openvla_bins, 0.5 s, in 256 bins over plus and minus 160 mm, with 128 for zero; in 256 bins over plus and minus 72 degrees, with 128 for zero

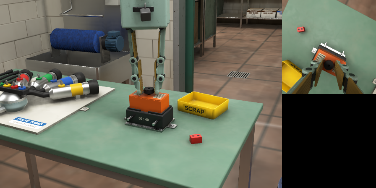R 21 -28 949, 4 94 35, -99 -2 17, 37. Camera 424, -4 -94 -35

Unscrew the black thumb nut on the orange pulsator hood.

128 128 128 128 129 128 0
